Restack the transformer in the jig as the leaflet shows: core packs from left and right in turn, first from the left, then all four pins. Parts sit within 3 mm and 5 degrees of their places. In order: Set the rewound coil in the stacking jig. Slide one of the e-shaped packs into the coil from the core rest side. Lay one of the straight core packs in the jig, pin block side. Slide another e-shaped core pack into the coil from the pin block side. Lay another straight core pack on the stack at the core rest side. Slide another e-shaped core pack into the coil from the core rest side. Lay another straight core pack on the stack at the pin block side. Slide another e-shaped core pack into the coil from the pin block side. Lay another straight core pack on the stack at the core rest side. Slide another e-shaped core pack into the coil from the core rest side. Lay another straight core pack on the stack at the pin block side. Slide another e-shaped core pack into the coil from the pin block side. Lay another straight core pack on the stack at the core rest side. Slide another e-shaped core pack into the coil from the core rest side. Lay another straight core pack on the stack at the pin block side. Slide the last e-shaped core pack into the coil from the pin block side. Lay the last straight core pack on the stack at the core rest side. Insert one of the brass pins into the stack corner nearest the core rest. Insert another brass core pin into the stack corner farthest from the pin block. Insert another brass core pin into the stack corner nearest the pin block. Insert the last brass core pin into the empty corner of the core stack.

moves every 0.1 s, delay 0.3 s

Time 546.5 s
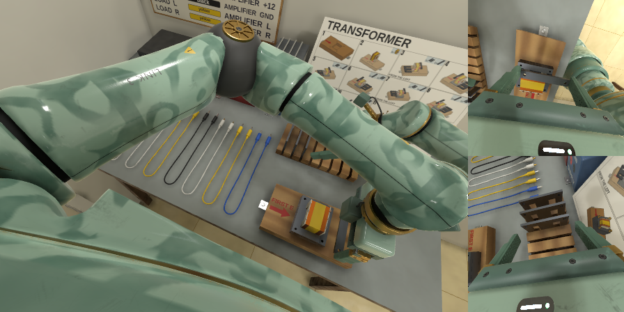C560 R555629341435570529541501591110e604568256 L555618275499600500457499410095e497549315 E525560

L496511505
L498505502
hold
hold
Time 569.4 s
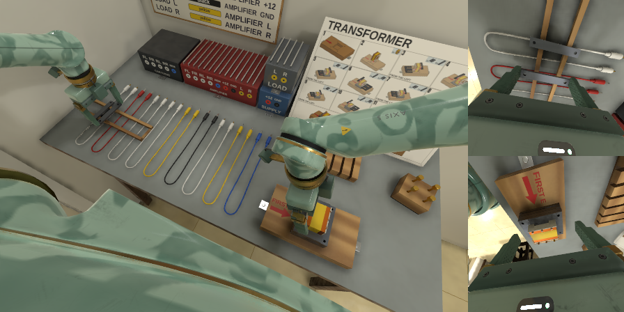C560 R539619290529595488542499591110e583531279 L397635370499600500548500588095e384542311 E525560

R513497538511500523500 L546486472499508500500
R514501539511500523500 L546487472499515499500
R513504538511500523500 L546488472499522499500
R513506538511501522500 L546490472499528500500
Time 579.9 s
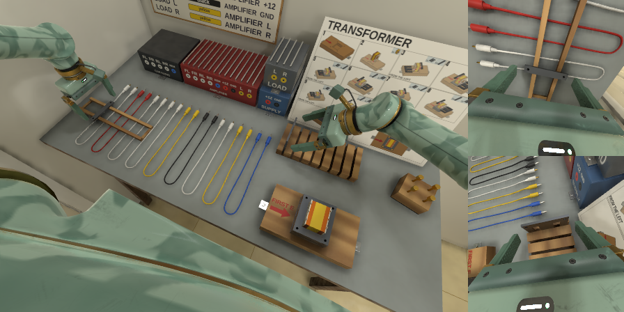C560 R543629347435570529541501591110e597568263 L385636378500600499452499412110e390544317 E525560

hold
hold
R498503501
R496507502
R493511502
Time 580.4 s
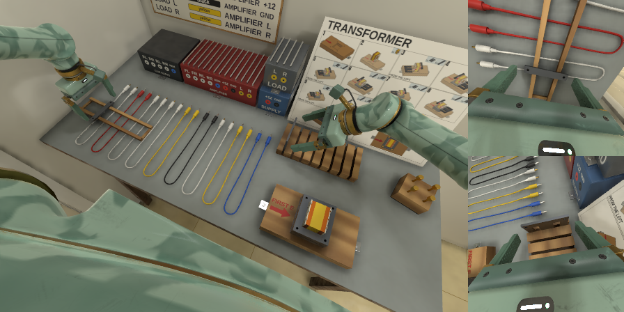C560 R543629347435570529541501591110e597568263 L385637378499600499451499413110e390544317 E525560

R492512503
R494509502
R497505501
R499502500 L500499500
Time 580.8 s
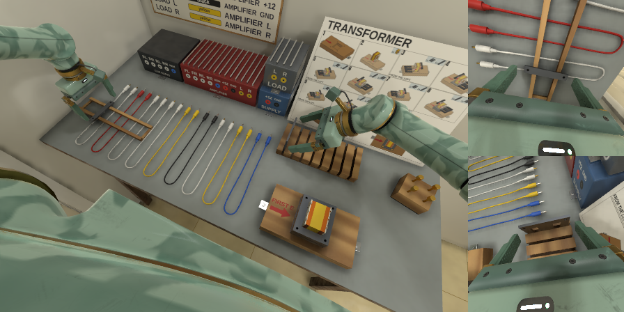C560 R541632348435570529541501591110e594569264 L385637378499600499451499413110e390544317 E525560

hold
R500500500501500500475
hold
hold
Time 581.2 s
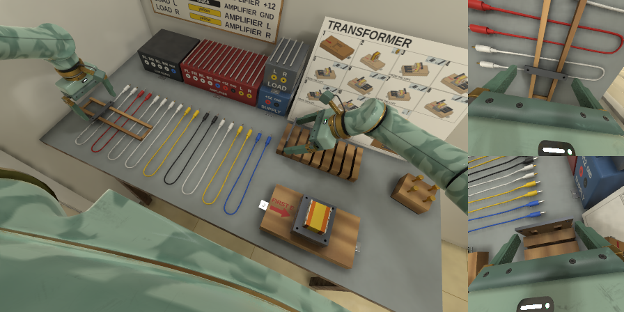C560 R539635348435570529541501591110e591571265 L385636378499600499451499413110e390544317 E525560

hold
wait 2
R500495500
R500490500
R500482500
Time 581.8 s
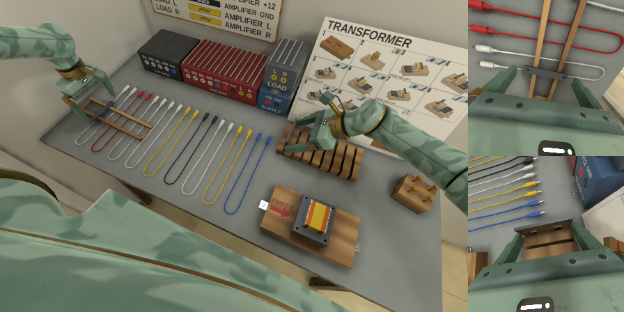C560 R539635348435570529541500591095e591571265 L385636378499600499451499413110e390544317 E525560

R500474498499501501500
R501466495497504502500
R503463490494507503500
R505465481487514506500
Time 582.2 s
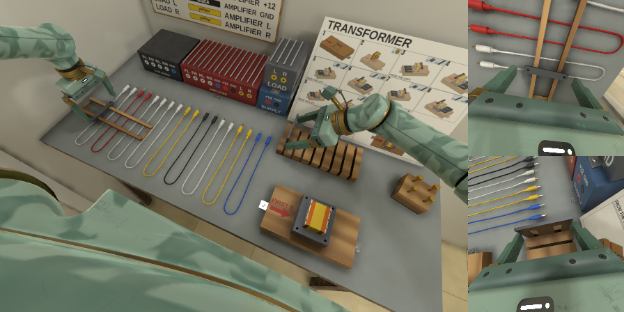C560 R539629348435570530542500591095e593569265 L385636378499600499451499413110e390544317 E525560

R507470474480521510500
R509477469476526512500
R510482466473529513500
R510485464471530514500
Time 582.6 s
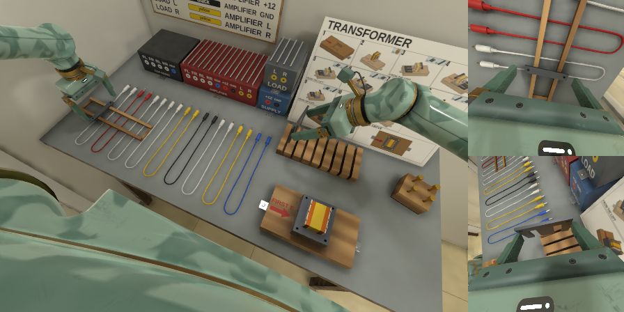C560 R541613341436570530559521578095e606559259 L385637378499600499451499413110e390544317 E525560

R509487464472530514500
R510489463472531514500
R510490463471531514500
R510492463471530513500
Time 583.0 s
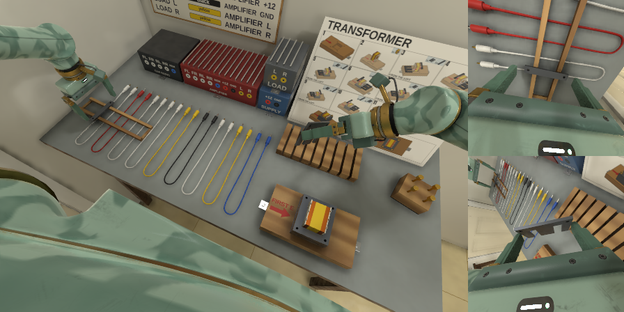C560 R545607328435570530576554537095e615554250 L385636378500600499451499413110e390544317 E525560

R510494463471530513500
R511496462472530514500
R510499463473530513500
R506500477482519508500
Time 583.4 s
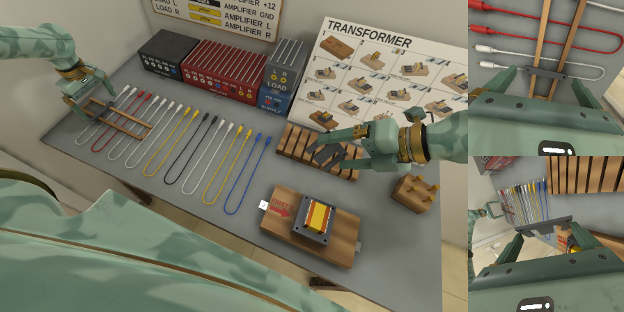C560 R550603312436570530566571475084e623550236 L385636378500600499451499413110e390544317 E525560

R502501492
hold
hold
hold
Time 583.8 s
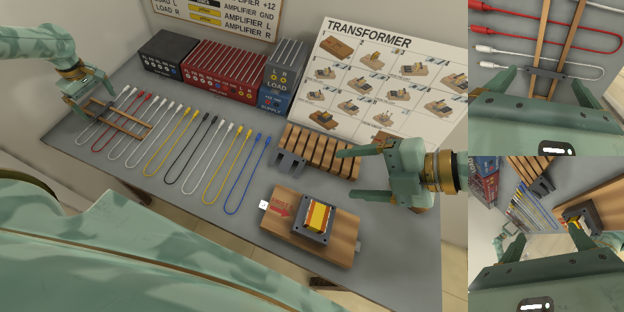C560 R554603301436570531540565435085e627548223 L385636379499600499451499413110e390544318 E525560

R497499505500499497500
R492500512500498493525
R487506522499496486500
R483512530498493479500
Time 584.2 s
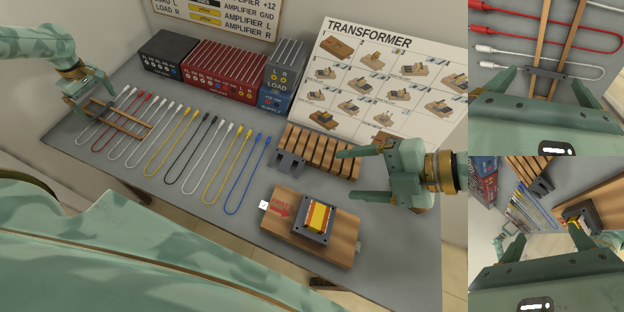C560 R553603301436571530540564435085e627548223 L385636379499600499451499413110e390544317 E525560

R480518535497491475500
R480522536497490473500
R481526535496489472500
R483529533495489473500
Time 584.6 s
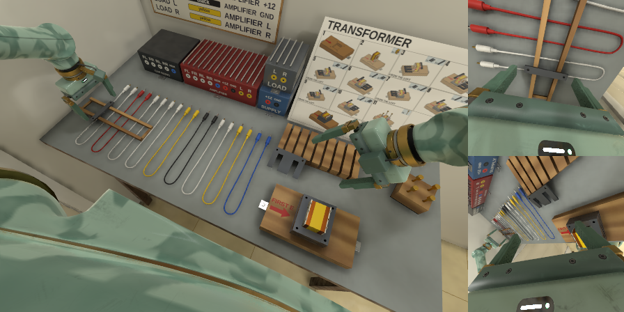C560 R547607311452585524560551438110e622545240 L385636378499600499451499413110e390544317 E525560

R485531528495490477500
R488531522495492481500
R493527513497495488500
R496521506499497494500
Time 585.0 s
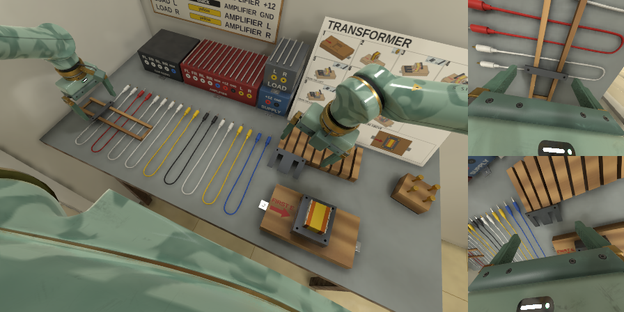C560 R539619326486598512583518447110e600540269 L385637378499600499451499413110e390544317 E525560

R500513501
R500507500
hold
hold
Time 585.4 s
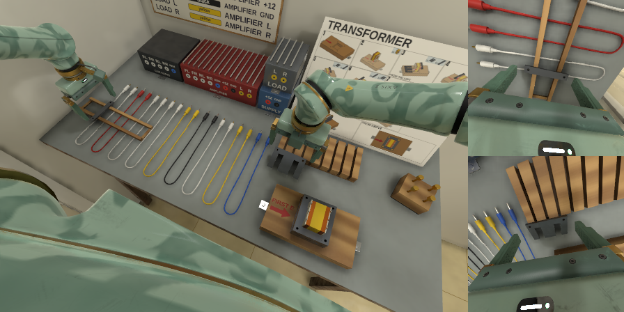C560 R536630331501600507588502453110e582544279 L385636378499600499451499413110e390544317 E525560

hold
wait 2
R500500498496500502500
R499500497491500504500
R499500496485500507500
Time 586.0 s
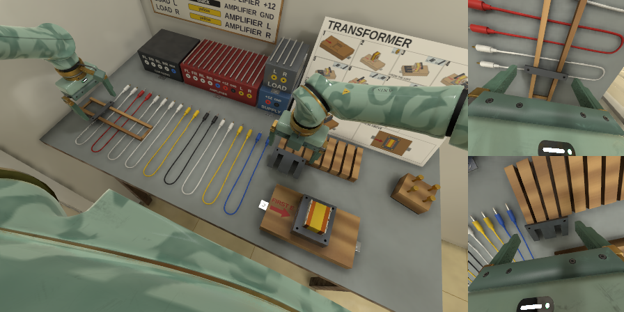C560 R536631332501600508588502453110e581545280 L385636378499600499451499413110e390544317 E525560

R498500496480500509500
R498500496481499509500
R498501496485499507500
R499502498492500504500
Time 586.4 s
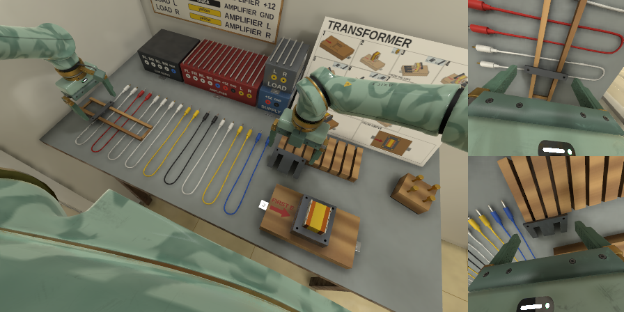C560 R536631331496600494588501453110e579547280 L385636378499600499451499413110e390544317 E525560

R499502499497500502500
hold
hold
hold
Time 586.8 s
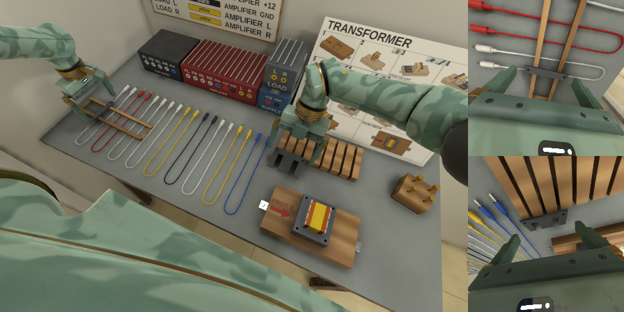C560 R535632329485595472588500453110e569553282 L385637378499600499451499413110e390544317 E525560

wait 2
R500504499
R499509497
R499514496
R499515496
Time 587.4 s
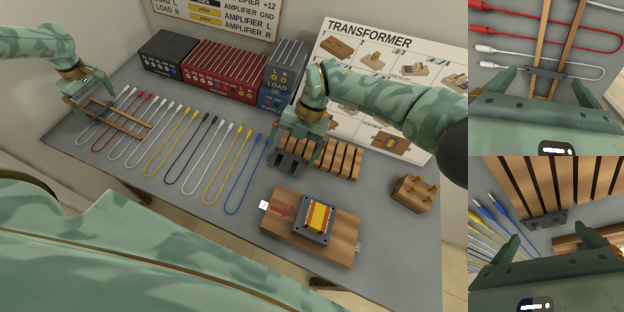C560 R535632329485595472588500453110e569553282 L385636378499600499451499413110e390544317 E525560

R498512497
R499506499
R500502499
hold
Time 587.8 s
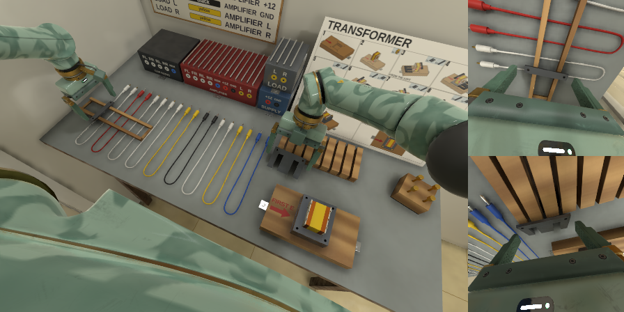C560 R534637328485595472588500453110e568556282 L385636378499600499451499413110e390544317 E525560

hold
hold
R500500500500500500475
hold
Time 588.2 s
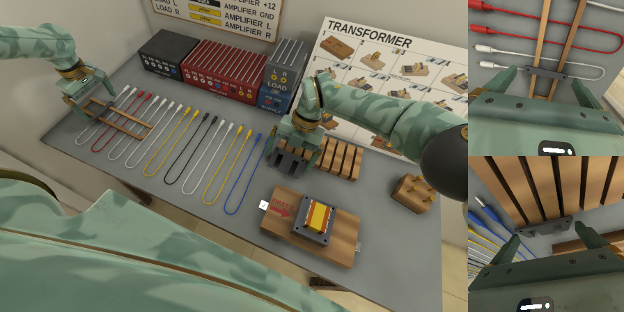C560 R534639328485595472588500453110e568557281 L385636378499600499451499413110e390544317 E525560

hold
hold
hold
hold
R500495500
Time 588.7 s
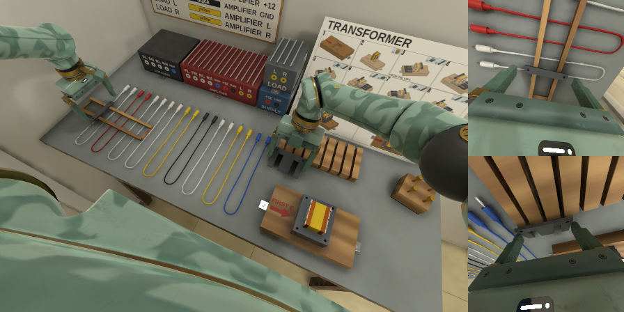C560 R534639328485595472588500453095e567557281 L385636378499600499451499413110e390544317 E525560

R500490500
R500480500
R500470499500501500500
R502462495500505501500
R505458489501510502500
R510460479502519503500
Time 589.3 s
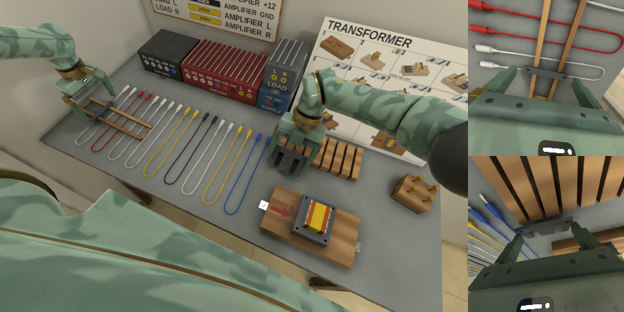C560 R534635328485595472588500453095e570554282 L385637378499600499451499413110e390544317 E525560

R515465470503527505500
R518472462503532508500
R520478457502535510500
R522485455500536511500
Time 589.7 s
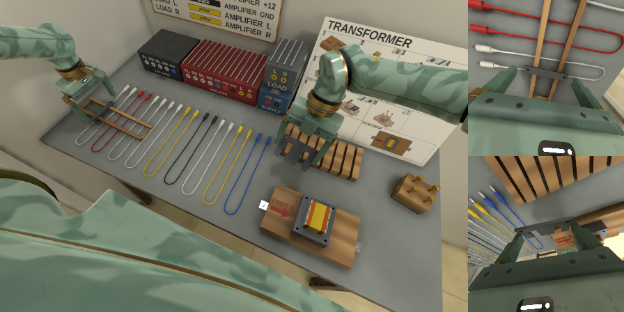C560 R537619323479595477580503439095e586543277 L386637378500600499451499413110e390544317 E525560

R523490454498535512500
R523495454496534514500e541510424
R523500455496534516500e531511419
R522509456495532517500e520513419
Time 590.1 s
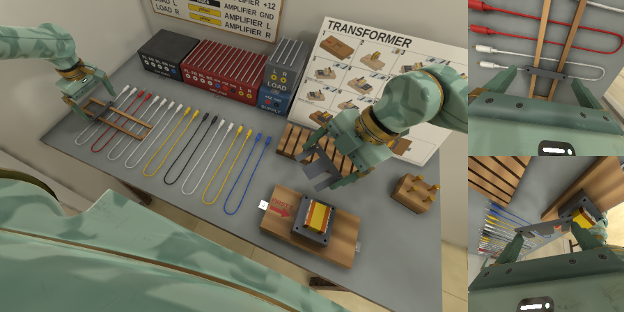C560 R546608304458591500532515407095e620543246 L385636378500600499451499413110e390544317 E525560

R520516460494530518500e510512425
R515525470495524515500e502511446
R509530480496517511500e498511469
R503528491497509507500e498510489
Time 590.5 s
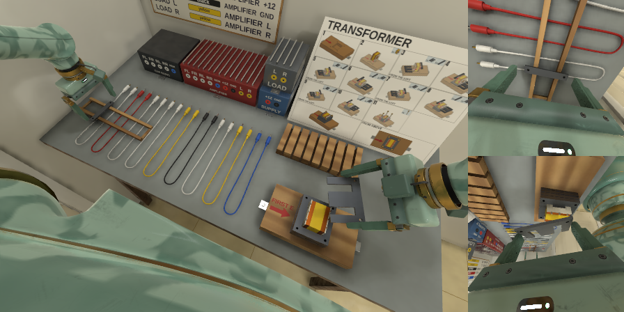C560 R555609287443580518486512402095e628547220 L385636378500600499451499413110e390544317 E525560

R499521497499504503500
R498512500
R499505500
hold
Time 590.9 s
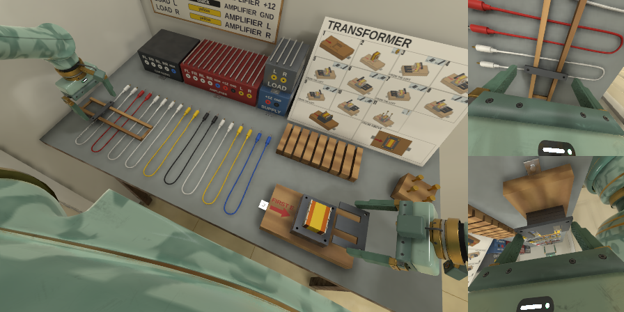C560 R560621278435570529459500409095e628551204 L385636379499600499451499413110e390544317 E525560

R500500500
hold
hold
hold
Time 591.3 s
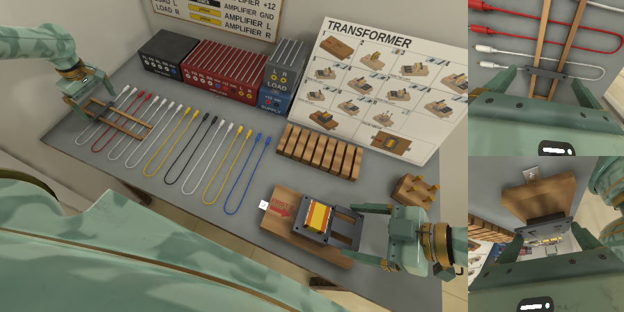C560 R559625278435570530458500409095e628553205 L385637379499600499451499413110e390544317 E525560

R499500499 L500503499
R498501500 L499507499
R497502501 L499510499
R496502501 L499511499
R493502502 L500508499
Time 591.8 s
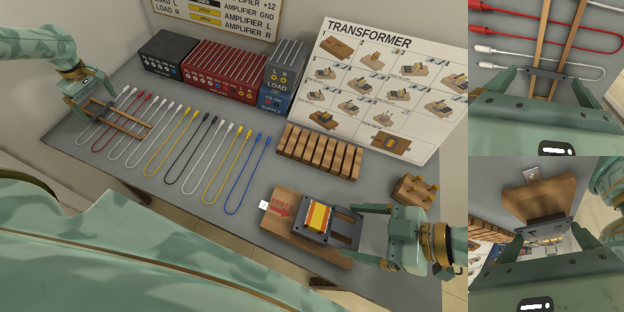C560 R559625278435570530458500409095e628553205 L385638378499600499451499413110e390544317 E525560

R489501504500500499500 L500504499
R483500507
R479499509 L500500500500500500475
R480499509
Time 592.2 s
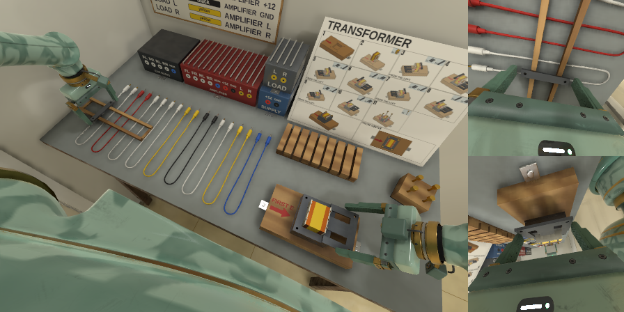C560 R556626279436570530458500409095e628554207 L385642378499600499451499413110e392546319 E525560

R483499508
R489499505
R495499502
R498499500
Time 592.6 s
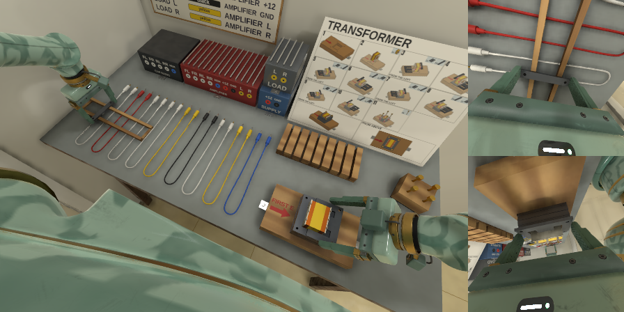C560 R548626283436571530458500409095e627557214 L385642378499600499451499413095e392547319 E525560

hold
hold
R500499500500499500515
hold
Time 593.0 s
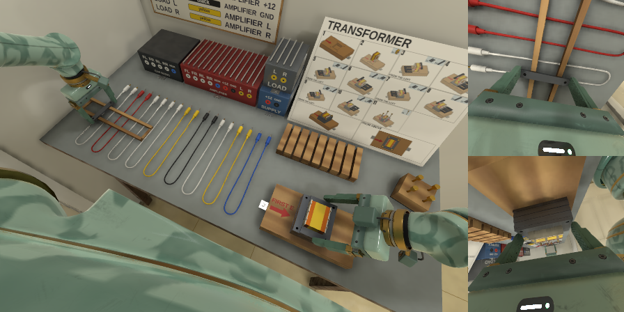C560 R546626284436571530458500409095e626559217 L385642378499600499451499413095e392547319 E525560

hold
hold
hold
R500500499
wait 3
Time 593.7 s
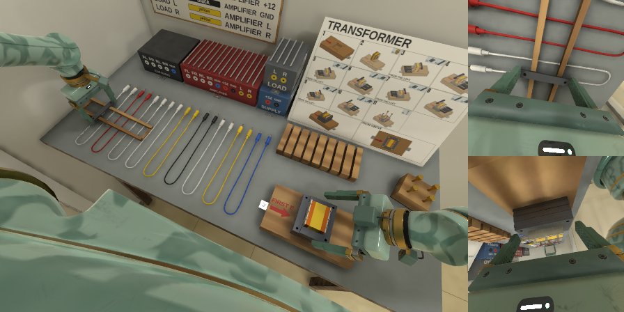C560 R546626284436571530458500409110e626559217 L385642378499600499451499413095e392547319 E525560

R503495499 L501496499
R508489499500500499500 L504491497
R517483502501497495500 L512484492500504500500
R527480506501493490460e506477500 L522480486500508499500
R538481511502489484460 L533480480500515499500
R546485515502486480460 L541483475499521500500
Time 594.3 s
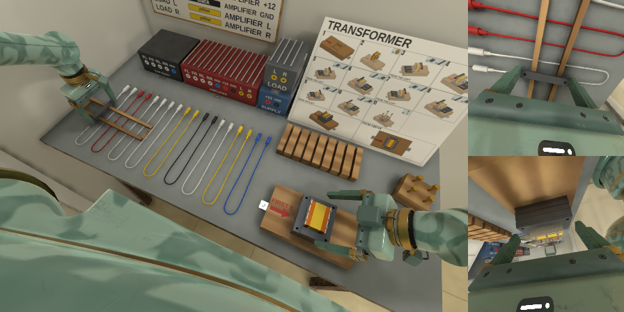C560 R548623284437572529459501409110e627555215 L387639377499600499451499413095e389544316 E525560

R551490517501484479460 L545486472499526500500
R553494518500482478466 L546488472499529499500
R554497519499481478500 L547490471499531499500
R554500519498481478500e496481525 L547491471499531500500
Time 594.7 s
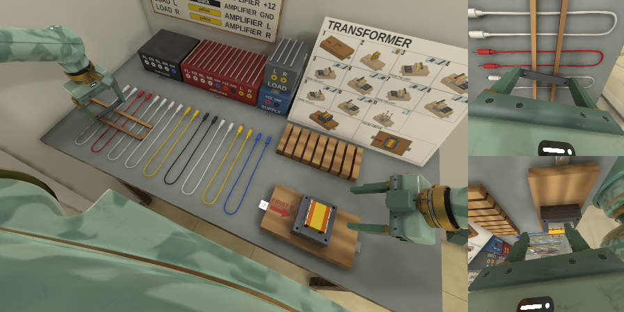C560 R566616289452585522477512403049e629545218 L402632368499600500430499428095e382540309 E525560

R554503518497481479500e494482528 L547491471500530500500
R553506517496481480500 L547492471500530499500
R547512515495484483500 L548493471499531499500
R537517513496487486500 L547493471499530500500
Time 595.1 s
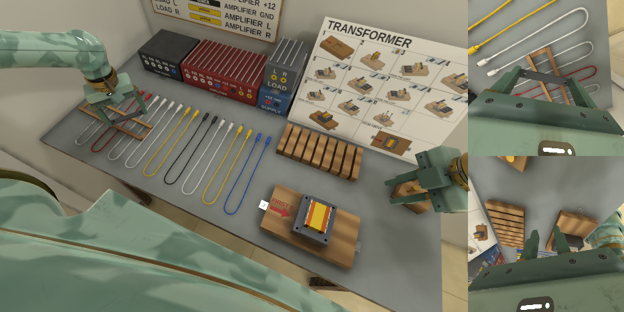C560 R586615296474596512505514401030e628539225 L420628358499600499408499461095e380539308 E525560

R524520508497492491500 L547493471499530500500e519495521
R513519503499496495500 L547494471499530500500e522496523
R505513501 L547494471500530499500e526498524
R501506500 L547494471500530499500
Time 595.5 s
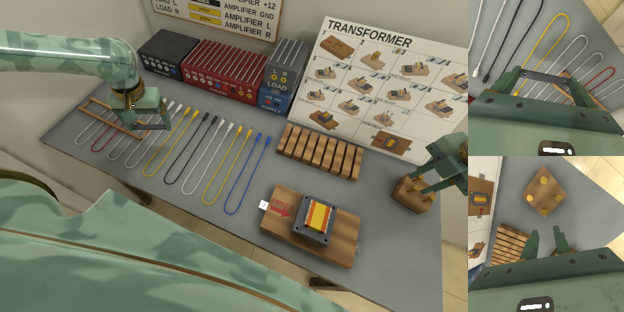C560 R607620304497600501532502405030e624537238 L443624344499600500401499512095e386538314 E525560

L547494471500530500500
L547495471499530500500
L547496471499530500500
L547495471500530499500
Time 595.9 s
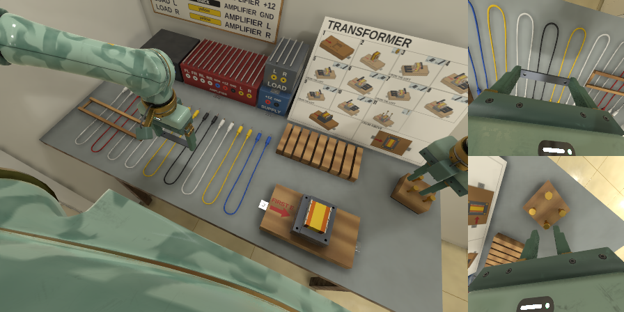C560 R609625304500600501534501406030e623538239 L463621332499600500416499555095e400538326 E525560

L547495471500530499500
L547496472500530499500
L547497472500530500500
L547498471500530500500
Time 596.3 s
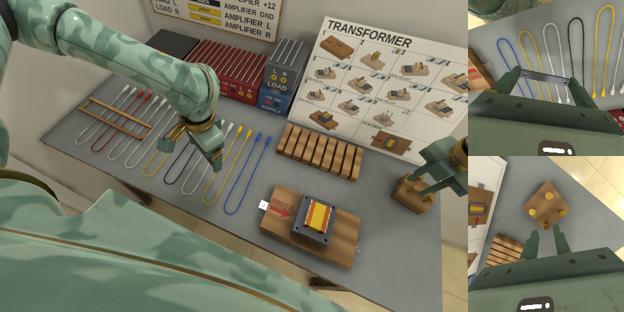C560 R609625304500600501534501406030e623538239 L484620319499600500450500586095e423538336 E525560

L547498472500530499500
L547498472500530499500
L547500472500528499500
L546503472500525500500
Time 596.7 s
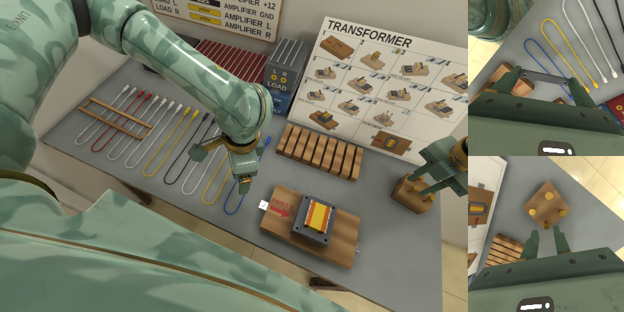C560 R609625304500600501534501406030e623538239 L502619308499600500488499599095e442539338 E525560

L541508476500520500500
L534513480500514499500
L524516487500507499500
L513515493500502499500
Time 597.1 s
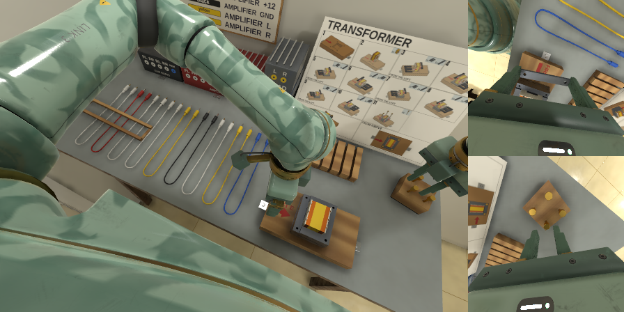C560 R609625304500600501534501406030e623538239 L523619296499600501530500595095e467542334 E525560

L506510498
L502505500
hold
hold
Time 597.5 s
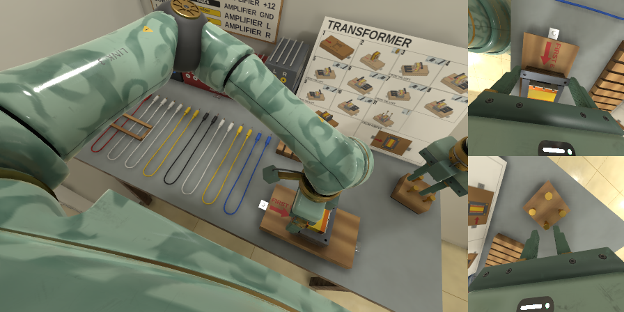C560 R609625304500600501534501406030e623539239 L534626289499600501543500590095e479549328 E525560

L499500500
hold
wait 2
R500503499 L501500500
R500506499 L502501499
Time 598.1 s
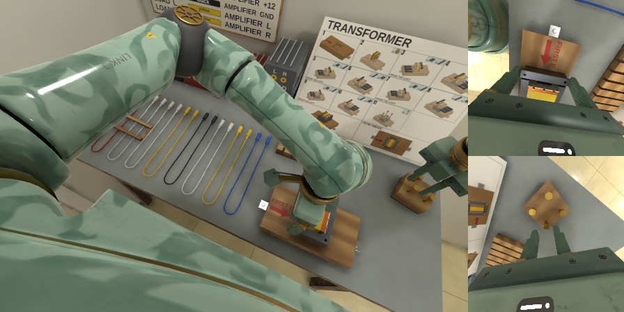C560 R609625304500600501534501406030e623539239 L534627289499600501543500590095e479549328 E525560

R501509499 L503503498
R501510499 L503503498
R500507499 L503502498
R499504499
hold
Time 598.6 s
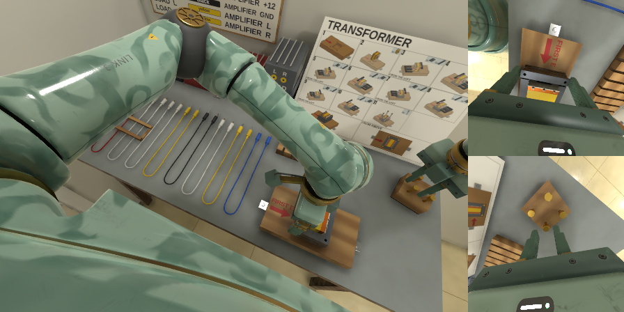C560 R609628304500600501534501406030e623540239 L535628289499600501543500590095e480550327 E525560

R500500500
R500499500499500500477
hold
hold
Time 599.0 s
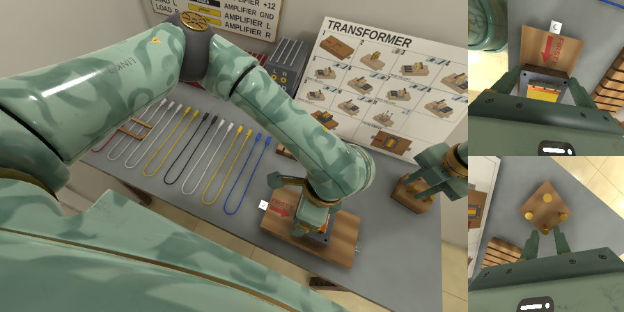C560 R609630304500600501534501406030e623541239 L536629289499600501543500590095e480550327 E525560

hold
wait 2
L500500500500500500515
hold
hold
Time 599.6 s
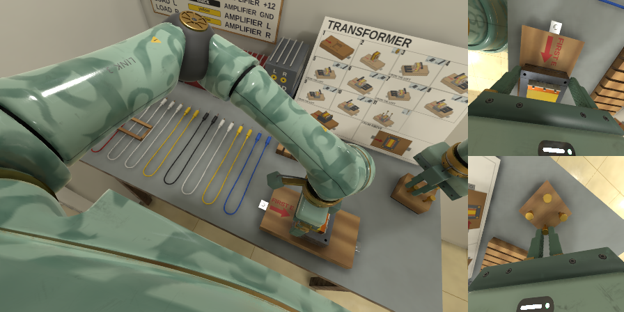C560 R609630304500600500534500406012e623541240 L536629289499600501543500590095e480550327 E525560

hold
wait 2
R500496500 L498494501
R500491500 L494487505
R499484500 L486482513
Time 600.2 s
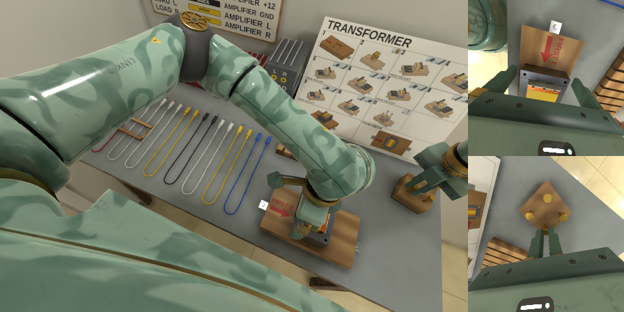C560 R609630304500600500534500406012e623541240 L536629289499600501543500590110e480551327 E525560

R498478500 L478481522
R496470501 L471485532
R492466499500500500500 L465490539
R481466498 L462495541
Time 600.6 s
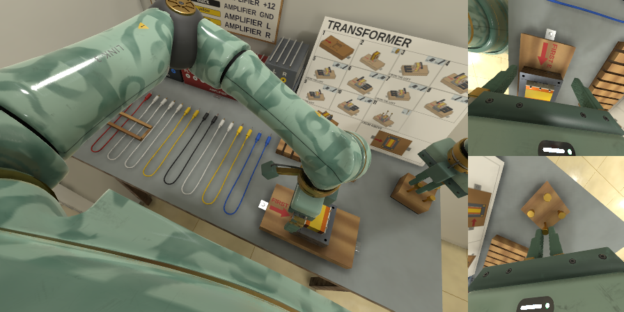C560 R609625304500600500534500406013e623539239 L532623293499600501543500590110e477547329 E525560

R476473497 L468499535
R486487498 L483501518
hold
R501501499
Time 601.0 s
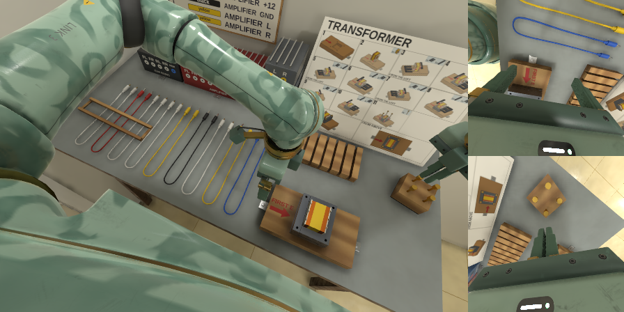C560 R603610303501600501534500406003e624531237 L516619311500600500543500590110e453542337 E525560

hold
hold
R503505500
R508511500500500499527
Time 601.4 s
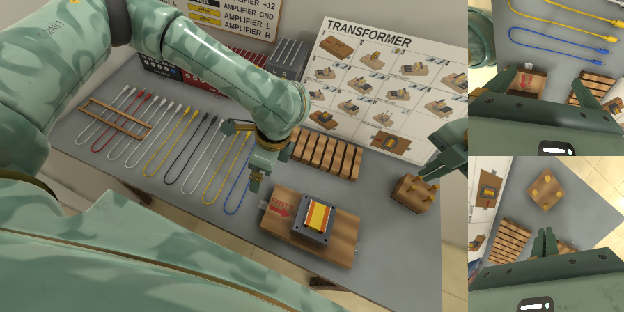C560 R602610303500600500534500406003e624531237 L515620312499600500543500590110e451542337 E525560

R512519501499500499500
R514524501
R513523501500500499500
R510518500500500499500
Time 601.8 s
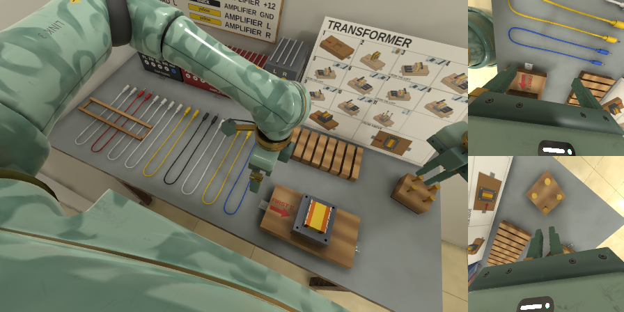C560 R605614304501600500534499406030e624533238 L515620312499600501543500590110e452542337 E525560

R505510500
R501504500
R500501500
hold
